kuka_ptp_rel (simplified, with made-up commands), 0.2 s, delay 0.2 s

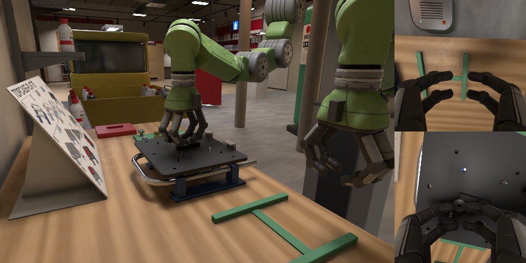R joints -20 18 45 45 125 140 -53, 568 -22 94, -1 -1 -100, -95 -32 1, 16, tips 18 -17 131, 18 15 131, -18 12 130, -18 -11 130. L joints 18 -29 82 62 65 -154 -42, 433 311 113, 0 0 -100, -1 100 0, 24, tips 18 20 131, 18 -20 131, -18 -20 131, -18 20 130. Torso joints 762. Base. Camera 818 536 302, -44 -85 -28, -89 46 0

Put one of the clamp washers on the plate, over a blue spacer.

R: PTP_REL {A1 -0.45, A2 0.68, A3 -0.65, A4 -0.33, A5 -0.07, A6 -0.59, A7 1.13}
R: GRIP(0.9)
L: PTP_REL {A1 0.00, A2 -0.06, A3 0.03, A4 0.04, A5 0.01, A6 -0.01, A7 0.01}
L: GRIP(24.3)
